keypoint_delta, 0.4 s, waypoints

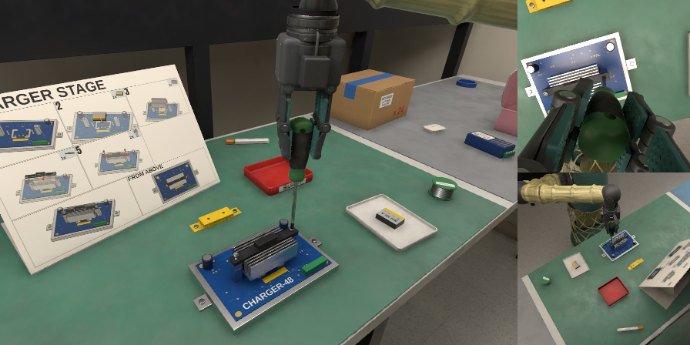R 67 205 444, -1 100 1, 100 1 7, 31. Base. Camera 440, 1 51 86, 100 -3 0

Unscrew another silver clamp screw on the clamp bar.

R498502498540501486462500511 B500500500
